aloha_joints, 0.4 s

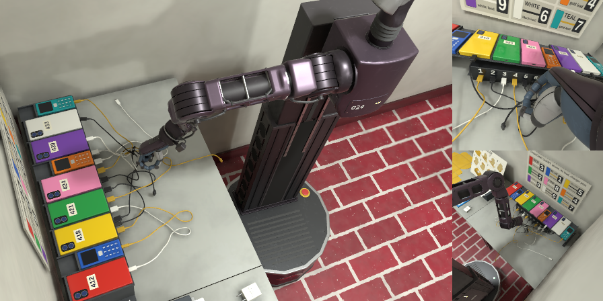R joints -30 90 -85 102 -28 -64 -118, -6 -564 128, 40 -14 -91, -33 -94 0, 0, tips 15 36 91, 15 46 93, 6 38 53, -8 36 47, -18 35 42. Torso joints 839. Base. Camera 716 -735 1450, -46 27 -84, 32 94 12
[-0.522, 1.563, -1.486, 1.780, -0.485, -1.112, -2.054, 0.00, 0.015, 0.036, 0.091, 0.015, 0.046, 0.093, 0.006, 0.038, 0.053, -0.008, 0.036, 0.047, -0.018, 0.035, 0.042, 0.839, 0.000, 0.000, 0.000]

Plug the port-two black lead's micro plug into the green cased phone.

[-0.520, 1.526, -1.482, 1.727, -0.495, -1.087, -2.051, 0.00, 0.016, 0.042, 0.088, 0.017, 0.038, 0.088, 0.006, 0.038, 0.053, -0.009, 0.036, 0.046, -0.018, 0.034, 0.043, 0.839, 0.000, 0.000, 0.000]
